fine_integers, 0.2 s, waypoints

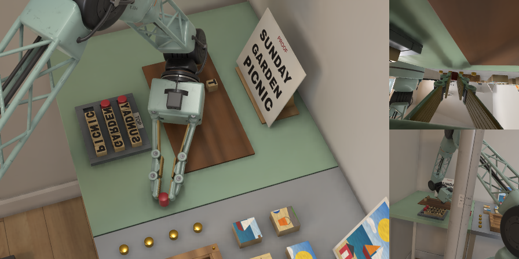R 589 202 41, -42 -84 -34, 89 -45 1, 20. Camera 397 -495 1274, 20 55 -81, 94 -33 1
58938,20198,4057,18561,11256,-12856,2049

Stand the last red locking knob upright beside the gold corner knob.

58974,20214,3912,18546,11338,-12987,978
